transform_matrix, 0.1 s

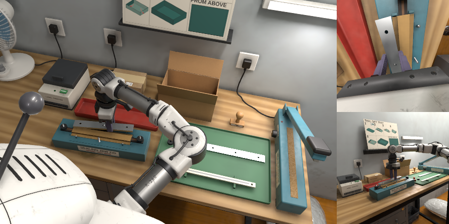R 694 135 86, -1 0 -100, -98 -19 1, 31. Base. Camera 58 -219 945, 66 14 -74, 26 -97 5
matrix: 0.194 -0.981 -0.005 0.694 -0.981 -0.194 -0.004 0.135 0.002 0.006 -1.000 0.086; gripper: 0.031
base: 0.000 0.000 0.000

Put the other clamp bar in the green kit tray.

matrix: 0.193 -0.981 -0.006 0.694 -0.981 -0.193 -0.004 0.135 0.003 0.006 -1.000 0.093; gripper: 0.021
